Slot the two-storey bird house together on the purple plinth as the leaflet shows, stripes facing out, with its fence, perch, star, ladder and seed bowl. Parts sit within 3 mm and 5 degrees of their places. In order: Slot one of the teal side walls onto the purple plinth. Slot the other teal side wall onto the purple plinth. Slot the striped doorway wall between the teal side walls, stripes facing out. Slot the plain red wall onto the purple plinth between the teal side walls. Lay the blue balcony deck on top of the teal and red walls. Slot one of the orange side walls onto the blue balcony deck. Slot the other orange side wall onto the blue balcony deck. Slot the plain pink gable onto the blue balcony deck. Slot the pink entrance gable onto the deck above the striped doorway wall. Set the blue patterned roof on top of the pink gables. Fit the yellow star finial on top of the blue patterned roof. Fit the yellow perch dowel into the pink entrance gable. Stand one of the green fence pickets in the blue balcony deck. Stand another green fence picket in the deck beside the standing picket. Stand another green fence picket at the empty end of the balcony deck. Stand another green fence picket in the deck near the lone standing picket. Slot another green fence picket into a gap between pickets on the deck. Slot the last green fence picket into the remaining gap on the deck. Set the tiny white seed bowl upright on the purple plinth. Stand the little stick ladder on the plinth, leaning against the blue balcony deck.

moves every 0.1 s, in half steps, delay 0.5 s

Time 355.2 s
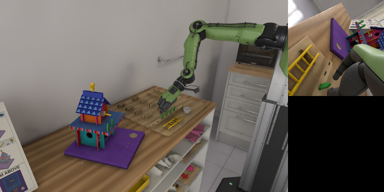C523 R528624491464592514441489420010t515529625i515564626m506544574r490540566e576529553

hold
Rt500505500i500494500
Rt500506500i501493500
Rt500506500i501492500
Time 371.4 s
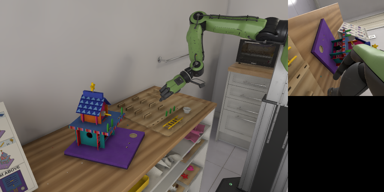C523 R529605491444578528444489418010t515529624i515564626m506543575r490540566e573517548

hold
hold
hold
R502502500500500500500e500504500
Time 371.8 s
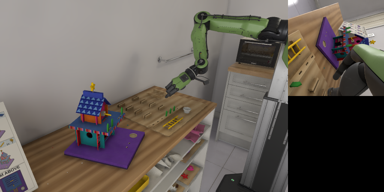C523 R535604499444578527444489418010t515529624i515564626m506543575r490540566e581517558

R500514498e500514500
R500532498e500528498
R500546500e497536492
R500550500e494538489
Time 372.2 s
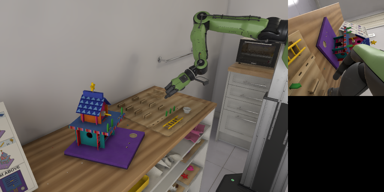C523 R534605498444578528444489418010t515529624i515564626m506543575r490540566e581517558

R500548500e497540494
R500538498e503550510
R500522498e506536511
hold
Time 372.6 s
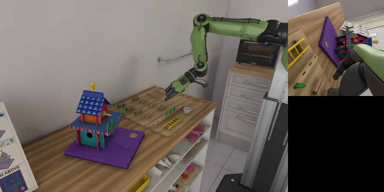C523 R534609498445578528444490418010t515529624i515564626m506543575r490540566e581520558

hold
hold
hold
hold
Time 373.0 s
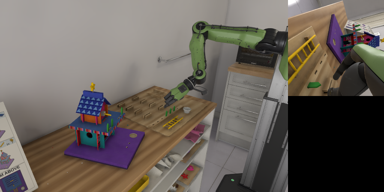C523 R534619498445578528444489418010t515529624i515564626m506543575r490540566e580529557

R502502502
R504504503
hold
R502500500
R500500498500500500500
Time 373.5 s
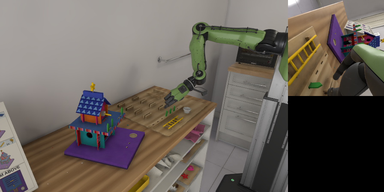C523 R534619498444578528444489418010t515529624i515564626m506543575r490540566e581531558

hold
R500500500
hold
hold
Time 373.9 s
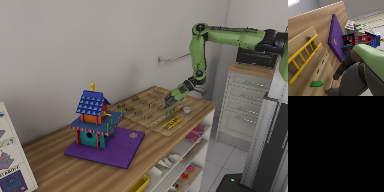C523 R535619499445579528444489418010t515529624i515564626m506543575r490540566e581532559

R502500500
R502510498e500508498
R500526498e499524496
R500540500e497536496
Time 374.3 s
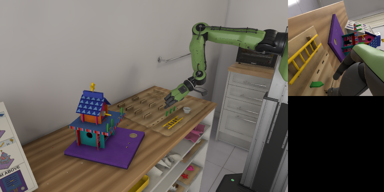C523 R535620498445579528444490418010t515529624i515564626m506543575r490540566e581531558

R500542500e500542500
R500532500e500532500
R500514500e500516500
hold
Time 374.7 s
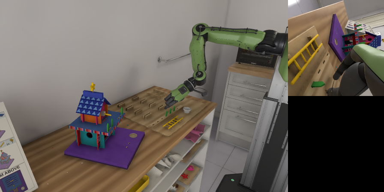C523 R535621498445579528444490418010t515529624i515564626m506543575r490540566e581532558

hold
hold
hold
Rt500505500i500495500
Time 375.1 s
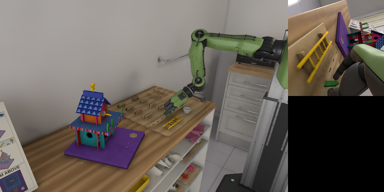C523 R535629498445579528444490418010t515529624i515564626m506543575r490540566e581540558

hold
Ri500494500
Rt500504500i501494500
Rt500504500i501494500
Rt501502500i501496499
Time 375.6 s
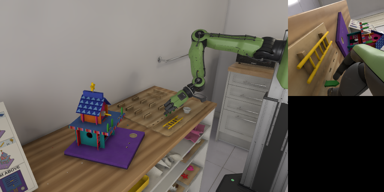C523 R535629498445579528444490418010t515529624i515564626m506543575r490540566e581541558

Rt501502499m500500498r500500498
Rm500500497
Rr500500497
Rm500500498
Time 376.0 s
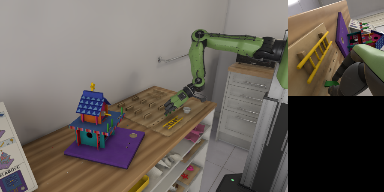C523 R535629498445579528444490418002t515534625i516558626m506543574r490540566e581541558

hold
R502496500e500496500
R502482500e500482500
R500466500e500466500
R500456500e500458502
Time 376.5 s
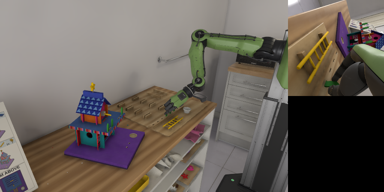C523 R535629498445579528444490418002t515534624i516558626m506543572r490540563e581541558

R500460500e500460500
R500472500e500472500
R500490500
hold
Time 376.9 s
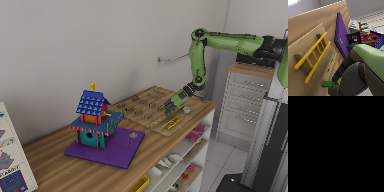C523 R535626498445579528444490418002t515533624i516557626m506544571r490540563e581539558

hold
hold
hold
R500496500e500496500
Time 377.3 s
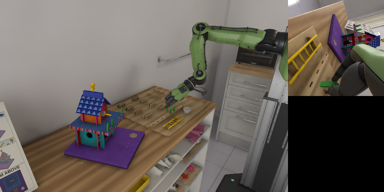C523 R535619498445579528444490418002t515533624i516557626m506544571r490540563e581531558

R500490500e500490500
R500488500e500488500
R502492500e500492500
hold
hold
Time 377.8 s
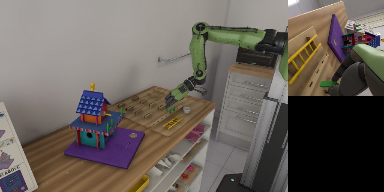C523 R535619498445579528444490418002t515533624i516557626m506544571r490540563e581531558

hold
B505500500
B516500500
B531500501
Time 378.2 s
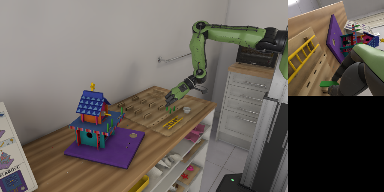C523 R535617498445579528444490418002t515533624i516557626m506544571r490540563e581529558

B544500501
B553500501
B558500501
B560500501
B557500500
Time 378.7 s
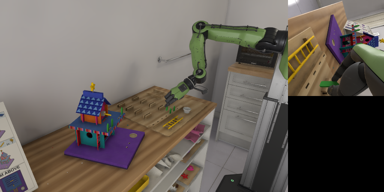C523 R534617497445579528444489418002t515533624i516557626m506543571r490540563e579529556

B550500500
B539500501
B526500501
B512500500
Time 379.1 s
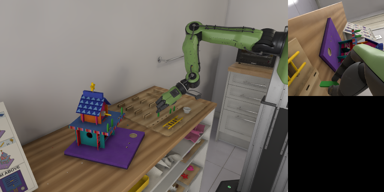C523 R520617478445579528444490418002t515533624i516557626m506543571r490540563e566529538

hold
hold
hold
hold
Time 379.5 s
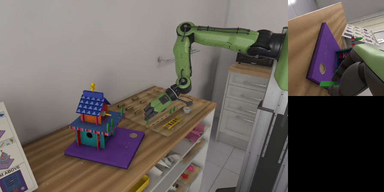C523 R507618460445579528444490418002t515533624i516557626m506543571r490540563e553529521

hold
hold
hold
R486488484492496499500
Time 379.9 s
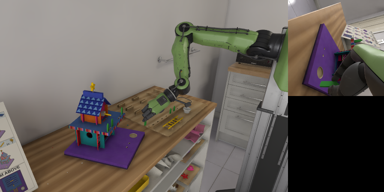C523 R506617459445579528444490418002t515533624i516557626m506543571r490540563e551529518

R469474464483492496500
R453460448477486495500
R444446443477480495500
R437436448482476498500
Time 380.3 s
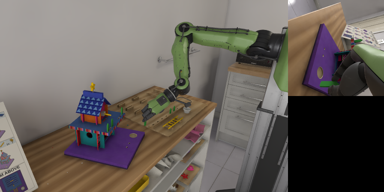C523 R506617458445579528444490418002t515533624i516557626m506543571r490540563e551529518

R434434460488472500500
R437446480503472504500
R443462496515474508500
R456482504525478509500
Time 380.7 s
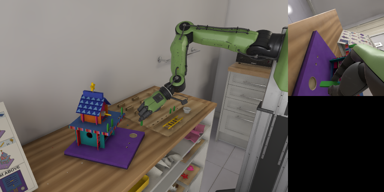C523 R500613451445582516448482416002t515533624i516557626m506543571r490540563e552528518

R467496506527482508500
R478504505523488507500
R488506504517494506500
R494504501
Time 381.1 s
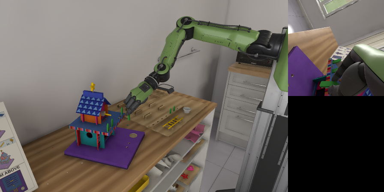C523 R486600442445583500465477409002t515533624i516557626m506543571r490540563e551521515

hold
hold
R502500500
hold
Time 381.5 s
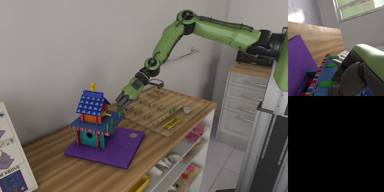C523 R478598443439579507479492402002t515533624i516557626m506543571r490540563e549515507

R500508500e501510504
R500516500e500520502
R500520500e500520502
Re500512500
hold
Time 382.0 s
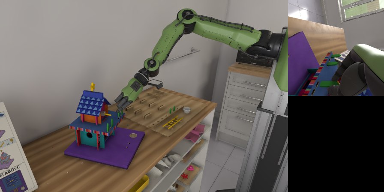C523 R477598444438578509480496402002t515533624i516557626m506543571r490540563e549514505

hold
hold
hold
hold
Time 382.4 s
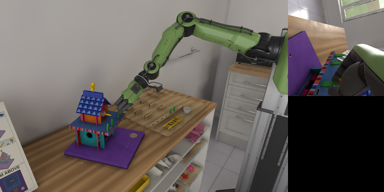C523 R477602444438578509480495402002t515533624i516557626m506543571r490540563e549517505

R500496500
R500490500
R500488500
hold
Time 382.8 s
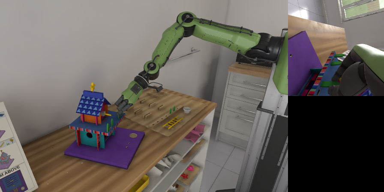C523 R477601444438578509480495402002t515533624i516557626m506543571r490540563e549517505

R502498500
hold
hold
R500498498500502502500
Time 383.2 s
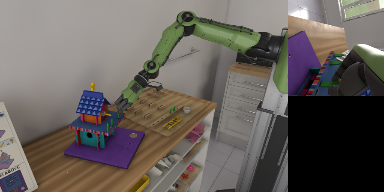C523 R477600444438578509480495402002t515533624i516557626m506543571r490540563e549516505

R498498498498506502500
hold
hold
hold
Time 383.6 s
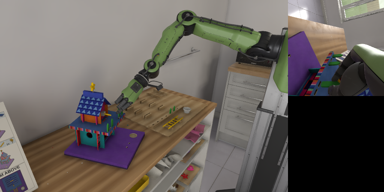C523 R477600444438578509480495402002t515533624i516557626m506543571r490540563e549516505

R500502500
R500510500e500512500
R502518500e500516498
R500514500e500512498
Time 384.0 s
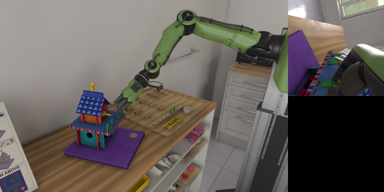C523 R477599444438578510477494403002t515533624i516557626m506543571r490540563e549515505

hold
hold
hold
R502502500
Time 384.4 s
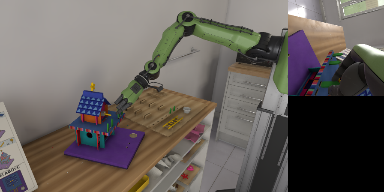C523 R477601444438578510478494403002t515533624i516557626m506543571r490540563e549517505

R502508500e500508498
R500510500e500510498
hold
hold
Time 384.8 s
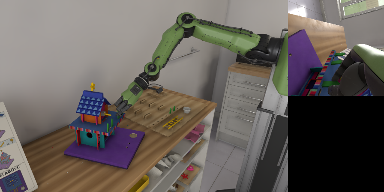C523 R477602444438578510478494403002t516533624i516557626m506543571r490540563e549518505

hold
Rt501502499i500499499
Rt500501500i500499500
Rt500499500i500501500
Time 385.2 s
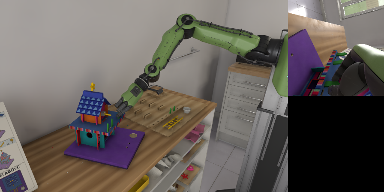C523 R477604444438578510478494403002t516533624i516557626m506543571r490540563e549520505

Rt500497500i500502500
Rt500496500i500504500
hold
Rt499500500i499504500m500500501r500500501
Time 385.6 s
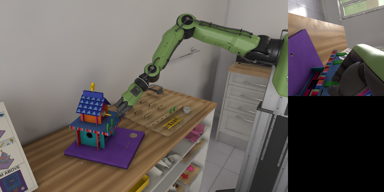C523 R477604444438578510478494403003t516533624i516558626m506543571r490540563e549520505

Rm500500502r500500502
Rm500500502r500500503
Rm500500502
hold
